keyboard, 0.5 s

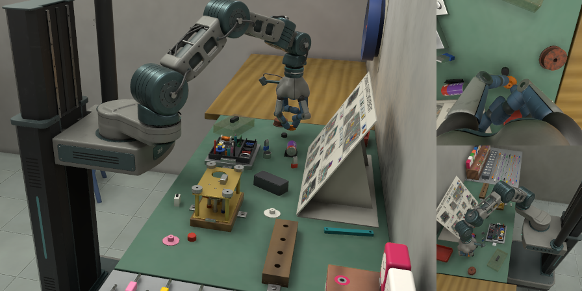R 245 573 1499, 2 100 -1, 88 -1 47, 11, tips 0 -14 157, -23 0 98, 0 16 158, -21 0 124. Base. Camera 617, 1 40 92, 100 -2 0

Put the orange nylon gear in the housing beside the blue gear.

> a73 r22 s67 k1 q12 l2 x11
